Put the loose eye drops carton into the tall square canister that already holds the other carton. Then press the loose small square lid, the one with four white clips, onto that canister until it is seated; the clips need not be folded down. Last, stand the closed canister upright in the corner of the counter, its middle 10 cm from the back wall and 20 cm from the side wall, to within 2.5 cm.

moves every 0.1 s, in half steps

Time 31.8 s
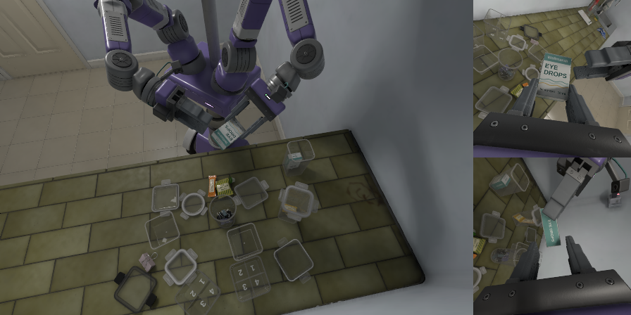C561 R480609338583539461535408481047e414580434 L497614340428558461434462565049e520559432

hold
hold
L500500500
R507502497500502502500
R520510491500504502500
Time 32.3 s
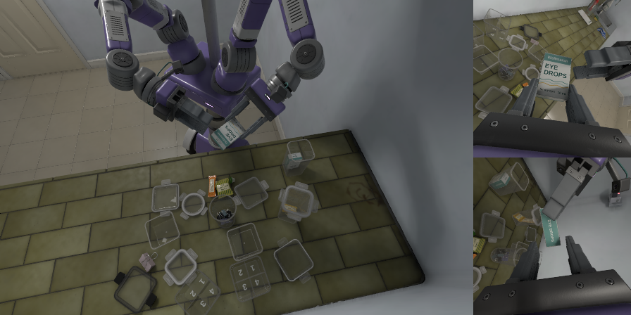C561 R481609338582540460535408481047e414580434 L497614340429558461434462565049e520560432

R535516486500504502500
R540518481501506504500
R538516482501506504500
R528512489500504502500
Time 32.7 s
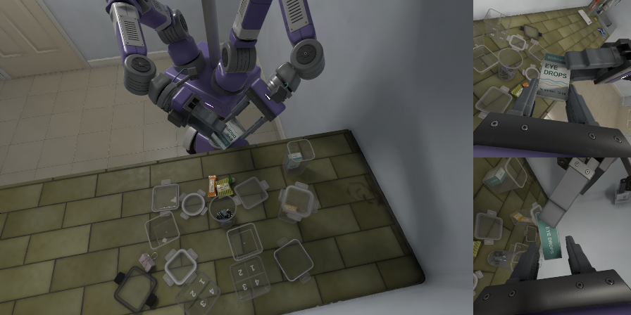C561 R489612334580542457536409479047e420582431 L497614340429558461434462565049e520560432

R516508493500504502478
R507504497
hold
hold
